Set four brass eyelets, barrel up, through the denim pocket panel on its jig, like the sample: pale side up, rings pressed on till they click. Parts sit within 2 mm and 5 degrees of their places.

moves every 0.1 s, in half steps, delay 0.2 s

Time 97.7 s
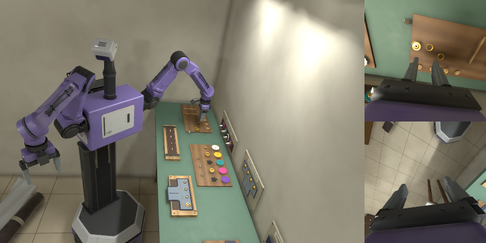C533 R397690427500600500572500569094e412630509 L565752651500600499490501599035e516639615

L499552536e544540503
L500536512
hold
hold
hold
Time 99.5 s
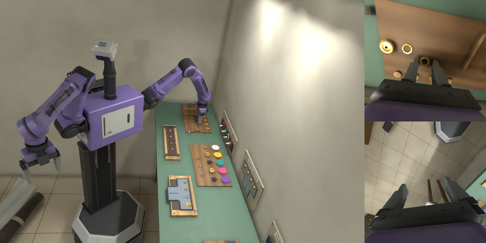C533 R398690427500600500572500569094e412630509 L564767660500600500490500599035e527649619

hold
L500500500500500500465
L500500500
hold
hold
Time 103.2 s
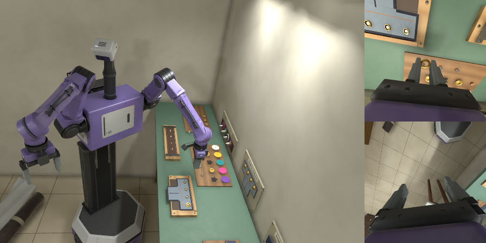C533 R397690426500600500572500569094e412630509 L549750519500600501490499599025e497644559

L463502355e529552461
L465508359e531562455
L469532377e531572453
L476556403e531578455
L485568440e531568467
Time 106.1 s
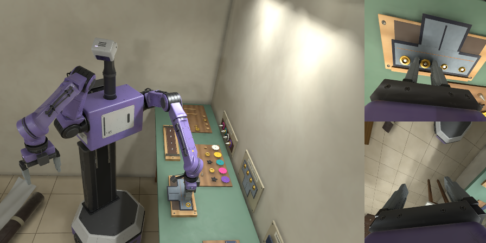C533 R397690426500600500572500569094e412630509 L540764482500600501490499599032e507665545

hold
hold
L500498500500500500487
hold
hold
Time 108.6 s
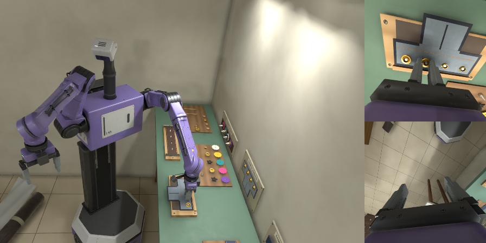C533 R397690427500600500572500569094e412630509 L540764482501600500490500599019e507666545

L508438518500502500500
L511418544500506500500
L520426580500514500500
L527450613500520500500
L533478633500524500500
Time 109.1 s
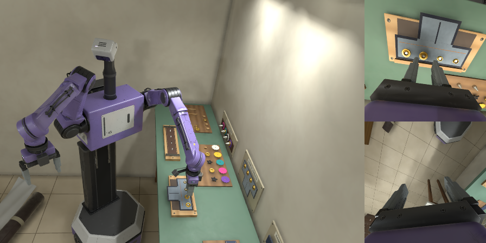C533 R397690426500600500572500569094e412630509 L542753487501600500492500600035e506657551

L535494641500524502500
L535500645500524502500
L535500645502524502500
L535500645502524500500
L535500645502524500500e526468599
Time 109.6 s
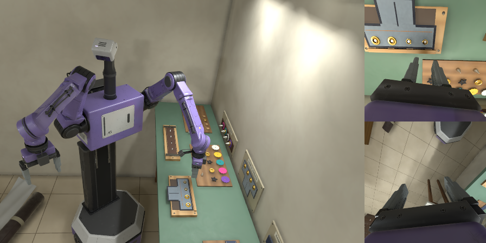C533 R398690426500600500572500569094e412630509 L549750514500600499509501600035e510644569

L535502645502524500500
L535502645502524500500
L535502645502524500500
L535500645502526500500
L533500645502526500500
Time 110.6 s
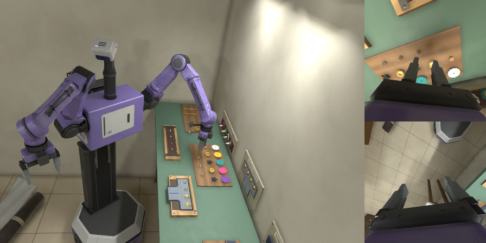C533 R397690426500600500572500569094e412630509 L563750572500600499543501590035e515637610

L515500648502524500500e466476481
L511498648502522500500e472480479
L505498650502520500500e480488486
L499498652502520498500e486492492
L491498652502520498500e490494498
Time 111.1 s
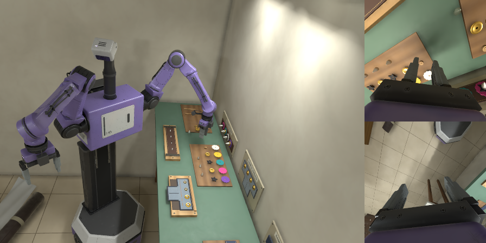C533 R397690426500600500572500569094e412630509 L565751602499600499558501581035e509634612

L485498650502522498500e496498504
L481498648502522500500e502502510
L479500646502524500500e508508516
L479518632502522500500e524516521
L481542614502518500500e537526525
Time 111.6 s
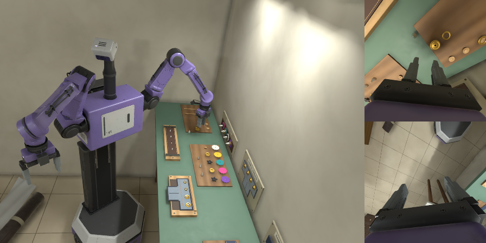C533 R397690426500600500572500569094e412630509 L562750631500600499570501572035e508634614

L488556580502512500500e548532517
L493558546e548532505
L498540518e534522497
Le518512494
L500506500
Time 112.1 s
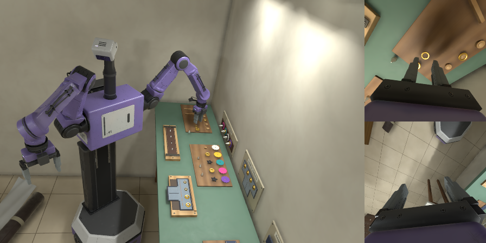C533 R398690427500600500572500569094e412630509 L560760647499600499576501565035e516639617

hold
hold
hold
hold
hold
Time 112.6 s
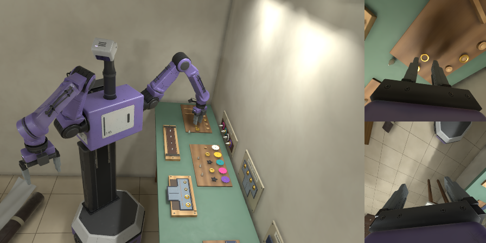C533 R397690427500600500572500569094e412630509 L560761647500600500576500565035e517640617

hold
L496512500e510506494
L496526500e520512492
L496536500e526518493
L498536500e526518497
L498532500e522518498
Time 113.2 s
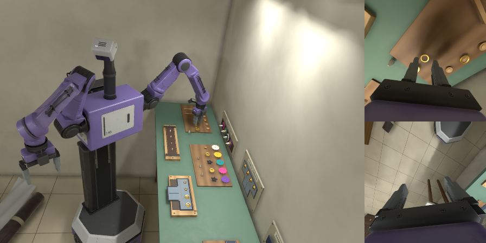C533 R397690426500600500572500569094e412630509 L559763647500600500576501565035e520642616

L498526500e518516498
L498518500e512510498
hold
hold
L500502500500500498465
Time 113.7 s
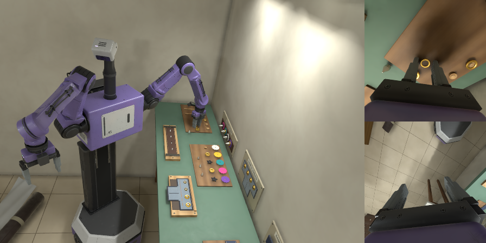C533 R397690426500600500572500569094e412630509 L559769647500600500576500565035e523645616

hold
hold
hold
hold
hold
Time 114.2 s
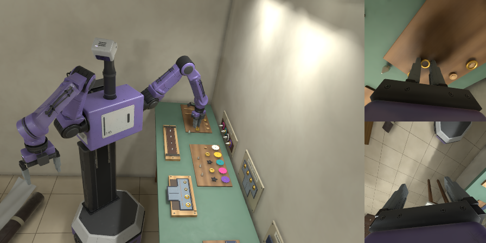C533 R397690426500600500572500569094e412630509 L559769647501600500576500565024e523644616

L500480500
L500456496e485480468
L502422482500498500500e469464437
L505402460500496502500
L512408424500488502500
L518430390500480502500
L523462368500474500500
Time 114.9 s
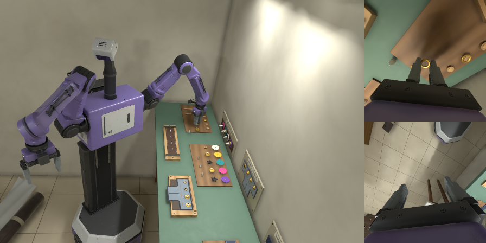C533 R397690427500600500572500569094e412630509 L560757644500600500575500566024e517638605

L525484357500474500500
L521496350498474500500e478504403
L517500348498476500500
L509502348498476500500
L503502348498476500500
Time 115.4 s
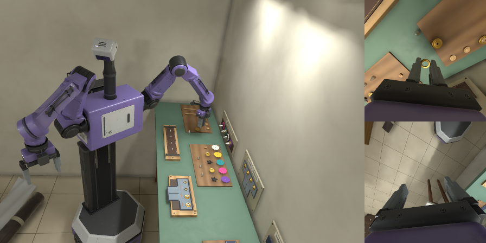C533 R398690426500600500572500569094e412630509 L564750617500600501562499578024e511637584

L495502348498476500500
L489502348498476500500
L481500348498474500500
L477500347498472500500
L471500349498470502500e453508457
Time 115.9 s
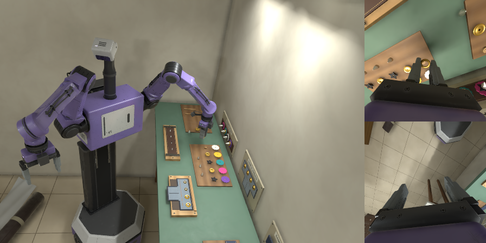C533 R397690426500600500572500569094e412630509 L564750587500600501549499587024e502639568

L467502349498470502500e463502477
L465500351498470500500e472494493
L463500353498470500500e480494498
L461500353498472500500e488496498
L457500351498472500500e494502496
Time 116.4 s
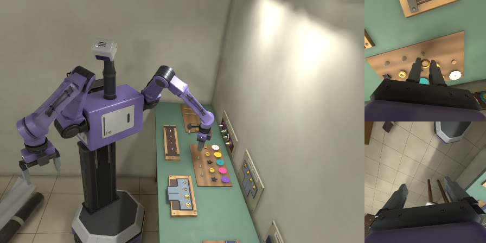C533 R397690426500600500572500569094e412630509 L558750557500600501530499595024e494640562

L455500351498472500500e500506492
L455498353498472500500e506512488
L455498353498474500500e512516484
L455498353498474500500e518524478
L455502355498474500500e523530473
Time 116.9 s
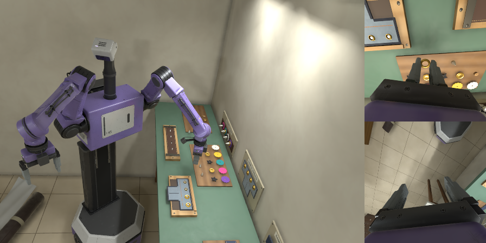C533 R397690426500600500572500569094e412630509 L549750528500600501511499599024e494642559

L457508359498472500500e529540469
L463532377498476500500e539550467
L472556403498482500500e541558463
L483566440498488500500e535552469
L493562470e528540479
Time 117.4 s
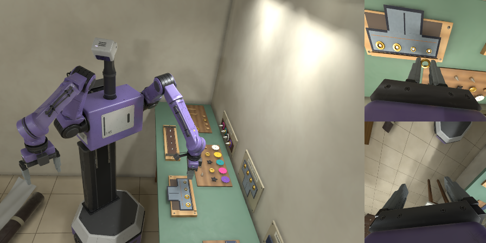C533 R397690426500600500572500569094e412630509 L540753500500600501493499600024e499650553

L498540490e518522490
L498520498e512510496
L500506500
hold
hold
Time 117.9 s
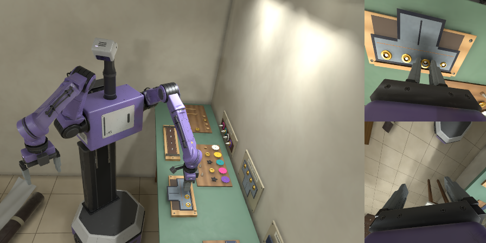C533 R397690426500600500572500569094e412630509 L539762494500600500489500599024e503655550

hold
hold
L500504502
L500510502
L500514502
L500514502
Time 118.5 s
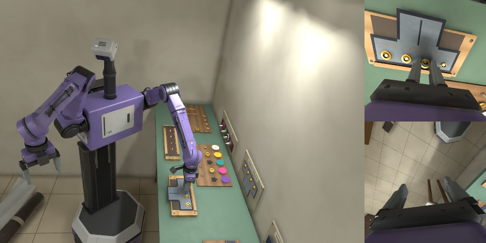C533 R397690426500600500572500569094e412630509 L539763494500600500489500599024e504656550

hold
L500504500
hold
hold
L500502500500500500510
L500502500500500500507
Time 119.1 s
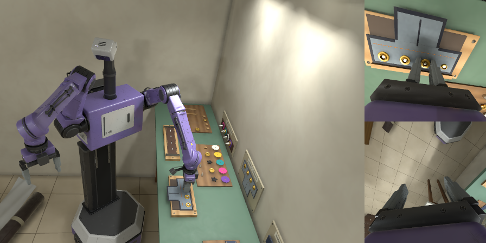C533 R397690426500600500572500569094e412630509 L539765494500600500489500599024e504657549

hold
hold
L500498500
L500494500
L500488500
L500486500
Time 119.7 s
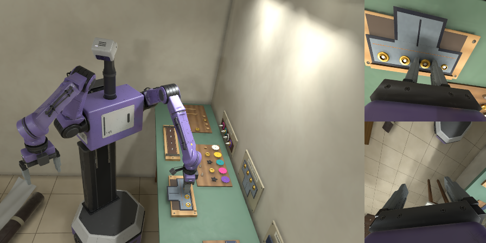C533 R397690426500600500572500569094e412630509 L539765494500600500489500599031e504657549

hold
hold
hold
L500500500500500500487
hold
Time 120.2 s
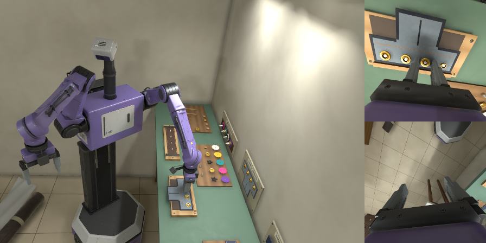C533 R397690426500600500572500569094e412630509 L539763494500600500489500599031e503656550

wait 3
L500506500
L500510500
L500514502
L500514502
L500518502
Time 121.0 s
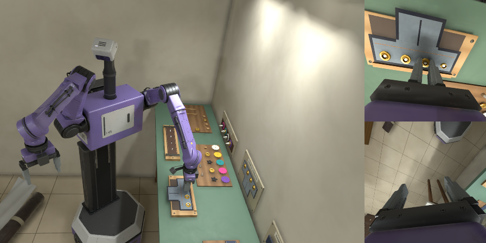C533 R397690426500600500572500569094e412630509 L539764494500600500489500599018e504656550

L500524502
L500528502
L500534502
L500538502
L500540500
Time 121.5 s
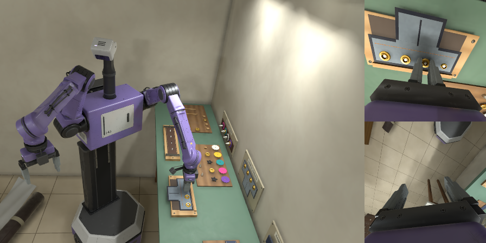C533 R397690427500600500572500569094e412629509 L539764494501600499489501599018e504657549

L504504498
L502504500
hold
hold
L502504500
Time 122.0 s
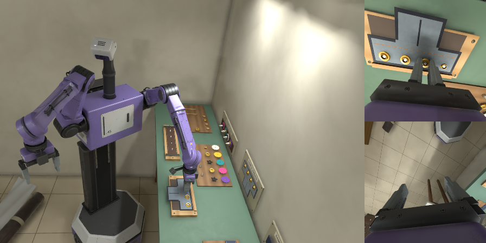C533 R397690426500600500572500569094e412630509 L539764494500600500489500599018e504656549

hold
L500498500
L500480502
L502456508500500500517
L507428528
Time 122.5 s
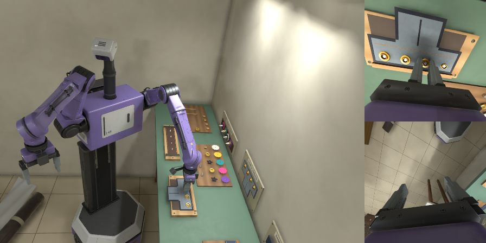C533 R397690426500600500572500569094e412630509 L539764494500600500489500599018e504656550

L515418556
L524434591
L533462617
L539486633
L541496639
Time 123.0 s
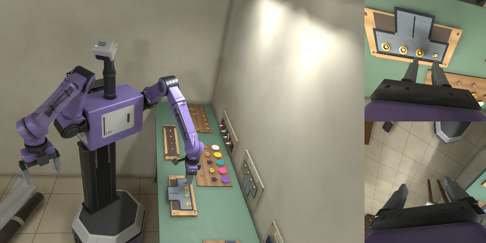C533 R397690426500600500572500569094e412630509 L541751504500600500489500599035e502645560

L541498639
L539500641
L539500641
L539502641
L539500641
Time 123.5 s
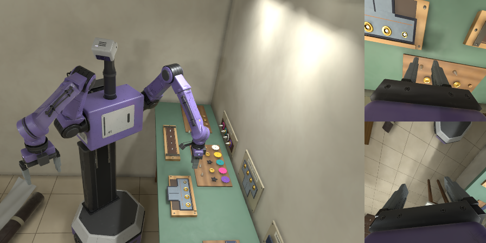C533 R397690426500600500572500569094e412630509 L550750531500600500489500599035e506637576

L539500641
L537500641
L535500641
L535500641e512494584
L533500643
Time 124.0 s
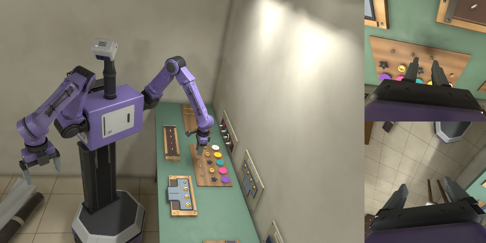C533 R397690426500600500572500569094e412630509 L558750560500600499489501599035e509634592

L533500643
L531502645e499500552
L529502645e497500528
L529500645e500502510
L527498643e506504504
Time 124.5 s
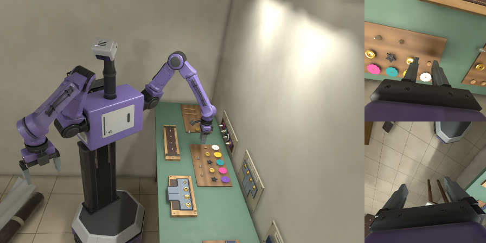C533 R397690427500600500572500569094e412629509 L564750588500600499489501599035e510634606

L527498645e512508502
L525498647e520512502
L523498647e528516505
L521498647e534520505
L521498645e540526507
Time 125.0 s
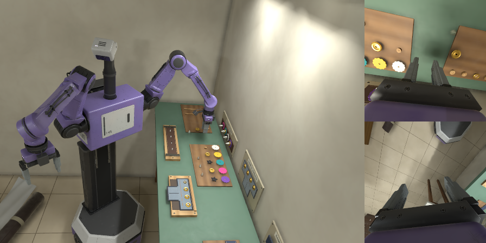C533 R397690426500600500572500569094e412629509 L569750617500600499489501599035e513635608

L521500645e546534509
L521500645e550540513
L519500644e551546523
L519504640e551552531
L515518628e549556543
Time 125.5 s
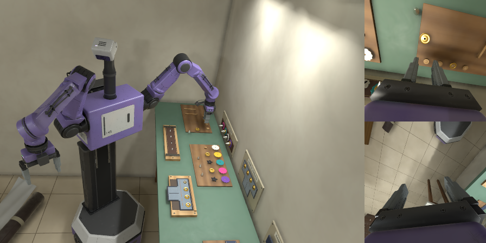C533 R397690426500600500572500569094e412629509 L574750646500600499489500599035e522642611

L514534606e541556549
L508546570e531548543
L505546536
hold
L500514500
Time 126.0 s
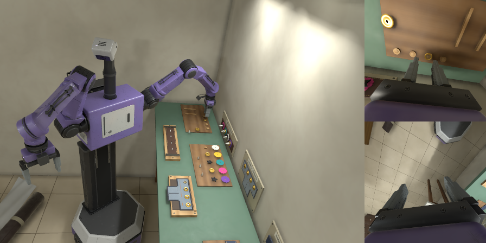C533 R398690427500600500572500569094e412630509 L576756668500600500489500599035e529652620

hold
L498500498500502500500
L500500500
hold
hold
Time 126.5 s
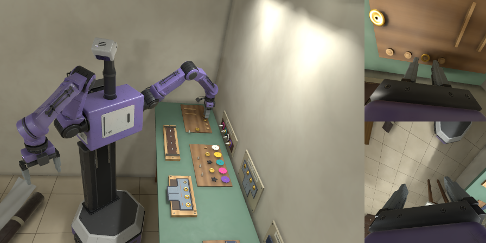C533 R397690426500600500572500569094e412630509 L576758669500600500490500599035e530653620

hold
L498512500
L498526500
L498536500500498500500
L500538502
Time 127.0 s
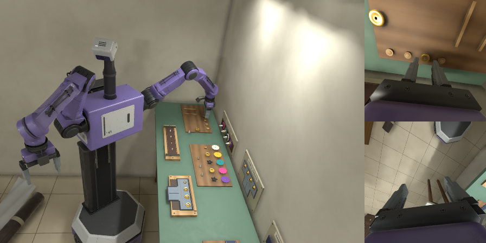C533 R397690426500600500572500569094e412630509 L576760669500600500490500600035e530654621

L500534500
L500528500
L498518500
hold
hold
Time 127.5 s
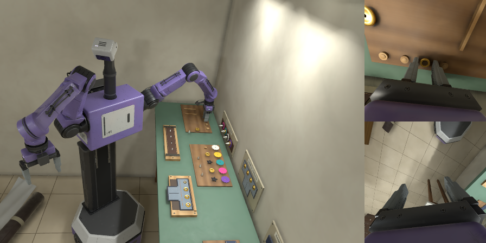C533 R397690426500600500572500569094e412630509 L576766669500600500489500599035e532657623

L500502500500500500465
hold
hold
hold
hold
hold
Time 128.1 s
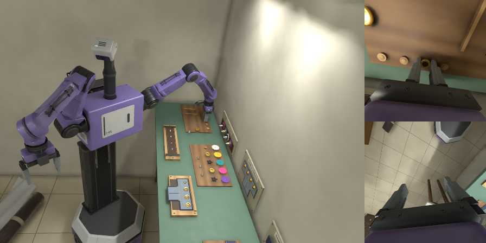C533 R397690426500600500572500569094e412630509 L576767669500600500490500599025e532657623

L500480498
L500456496
L498424478
L493406456
L488416418
L485442388
L483470366
